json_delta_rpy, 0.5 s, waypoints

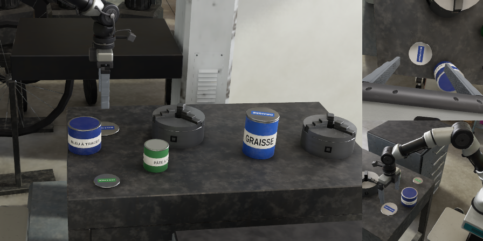R 520 251 125, 0 -1 -100, 0 -100 1, 128. Camera 417 -1531 900, 18 88 -43, 98 -17 6

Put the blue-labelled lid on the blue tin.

{"arm": {"position": {"x": 0.2, "y": 9.6, "z": -111.3}, "rotation": {"roll": 0.3, "pitch": -0.3, "yaw": 0.0}}}
